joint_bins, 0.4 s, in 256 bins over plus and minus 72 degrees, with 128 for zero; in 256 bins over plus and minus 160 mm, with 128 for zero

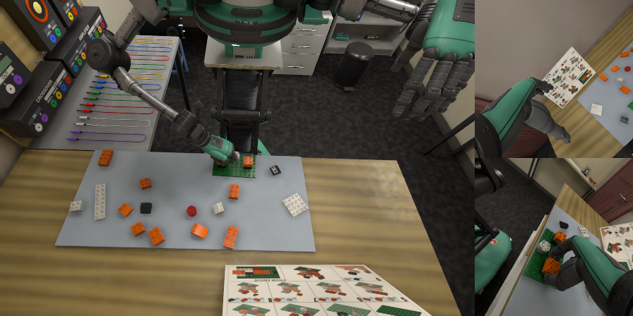R joints 38 48 -66 109 74 -53 -38, 352 -63 50, -1 -1 -100, 8 100 -1, 30, tips 15 21 124, 24 66 126, 6 67 125, -10 43 56, -22 41 51. L joints 80 61 -37 109 79 -99 25, 458 262 486, 0 0 -100, -97 25 0, 96, tips 15 12 123, 21 -106 124, 4 -106 125, -13 -107 122, -28 -104 102. Torso joints 345. Base. Camera 773 -18 739, -53 1 -85, -3 100 3

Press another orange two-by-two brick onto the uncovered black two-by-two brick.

133 130 128 131 131 126 131 122 128 123 128 128 136 127 128 136 128 128 127 131 127 128 130 128 128 128 128 128 128 128 255 128 128 128 128 128 128 128 128 128 128 128 128 128 128 128 128 128 128 128
